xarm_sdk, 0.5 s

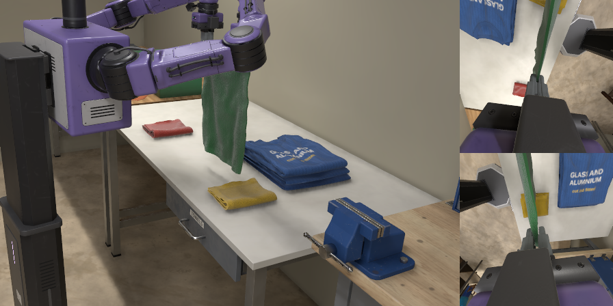R 505 -160 1219, 0 0 -100, 100 -6 0, 12. L 525 78 1221, 0 0 -100, -100 6 0, 3. Base. Camera -453 -1355 1546, 56 74 -37, 80 -59 5
right.set_servo_cartesian([505.4, -160.3, 1219.4, -179.9, 0.2, 86.3])
right.set_gripper_position(109)
left.set_servo_cartesian([525.2, 78.4, 1221.1, -179.9, -0.2, -93.3])
left.set_gripper_position(28)
base.move(0.0, 0.0, 0.0)

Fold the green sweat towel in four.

right.set_servo_cartesian([480.5, -115.0, 1208.3, -179.5, 0.0, 83.5])
right.set_gripper_position(56)
left.set_servo_cartesian([510.0, 124.2, 1209.5, -180.2, 0.0, -96.3])
left.set_gripper_position(0)
base.move(0.2, 0.0, 0.0)
